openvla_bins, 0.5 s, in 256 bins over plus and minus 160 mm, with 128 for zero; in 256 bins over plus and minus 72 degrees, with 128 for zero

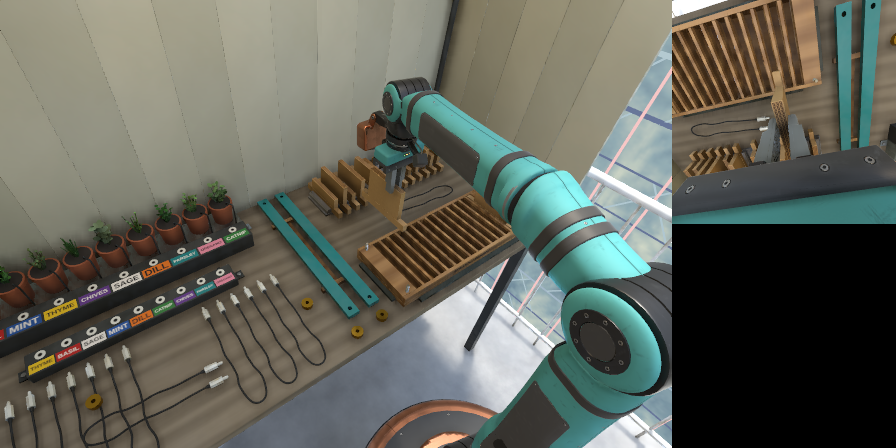R 140 -93 955, -2 71 71, -82 39 -41, 13. Base. Camera 805, 3 -71 -70

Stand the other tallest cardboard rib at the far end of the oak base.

147 203 94 128 128 128 24 128 128 128
